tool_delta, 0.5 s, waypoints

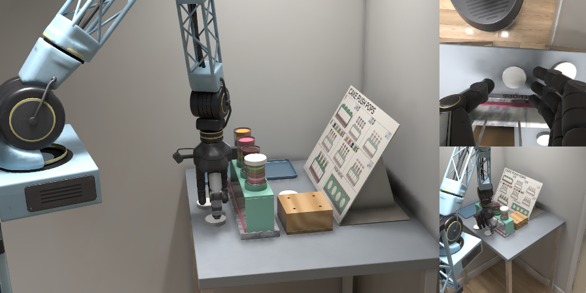R -43 703 1568, 0 100 -1, -10 1 99, 68, tips 0 -47 176, 30 44 178, 0 45 178, -30 44 178. Base. Camera 761, -1 33 94, 100 4 0

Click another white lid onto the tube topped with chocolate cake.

R499503537500500500483t500508500i500493500m500493500r500493500 B500500500
